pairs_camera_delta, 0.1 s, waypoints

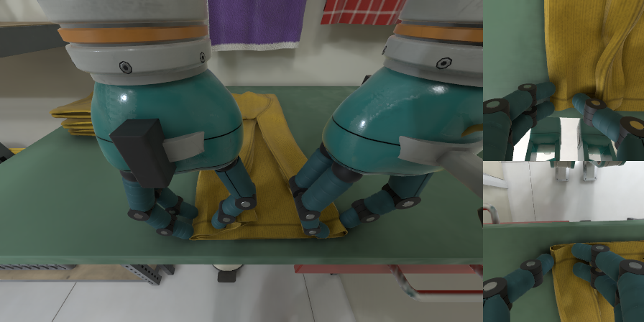R 103 62 181, -1 74 67, -100 1 -2, 19, tips 0 -19 146, 12 16 146, -12 17 146. L -43 63 181, 1 75 66, 100 -1 -1, 18, tips 0 18 145, 12 -17 147, -12 -17 147. Base. Head 0 42. Camera 1047, 0 -74 -67

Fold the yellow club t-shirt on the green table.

R: position x=-4 y=+2 z=+2 rotation rx=-0.4 ry=+0.2 rz=-0.2 grip=-8 thumb thumb_x=+0 thumb_y=+5 thumb_z=+0 index index_x=+0 index_y=-2 index_z=+0 middle middle_x=+0 middle_y=-5 middle_z=+0 | L: position x=+4 y=+1 z=+1 rotation rx=-0.1 ry=-0.3 rz=+0.3 grip=-9 thumb thumb_x=+0 thumb_y=-3 thumb_z=+0 index index_x=+0 index_y=+6 index_z=+0 middle middle_x=+0 middle_y=+5 middle_z=+0 | base forward=+0 left=+0 turn_left=+0.0 | head pan=-0.1 tilt=+0.0
